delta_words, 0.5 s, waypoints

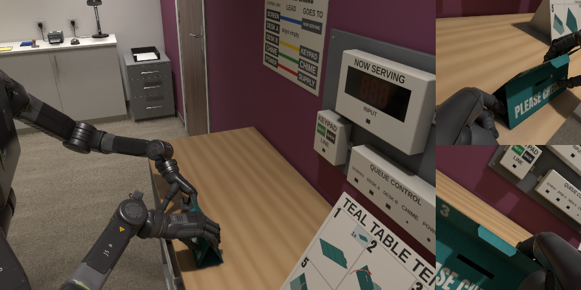R -55 646 699, 38 91 17, 89 -41 23, 35, tips 15 22 125, 21 72 125, 4 72 125, -13 72 122, -28 74 109. L -134 675 837, -18 69 -70, -98 -12 14, 68, tips 15 12 123, 15 -98 126, 6 -43 74, -10 -40 67, -21 -39 60. Base. Camera 695, -1 46 89, 100 3 0

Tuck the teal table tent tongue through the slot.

R left 1 up 4 close 1t500501499i500499500m501499500r500500500l500500500 L left 3 down 7 tipleft 2 close 3t500500500i497506501m500500500r500500499l500500500 B500500500
